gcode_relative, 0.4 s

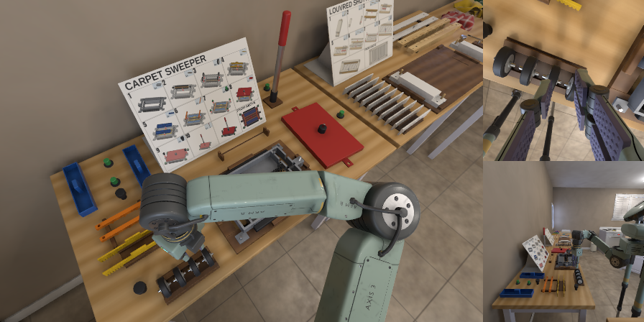R 558 146 106, 1 0 -100, 67 -75 1, 27. Base. Camera 371 85 694, 55 -17 -82, -26 -96 2

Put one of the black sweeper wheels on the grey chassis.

G91 G1 X-41.3 Y62.1 Z-8.5 A-0.1 B0.0 C-18.2 S26.5
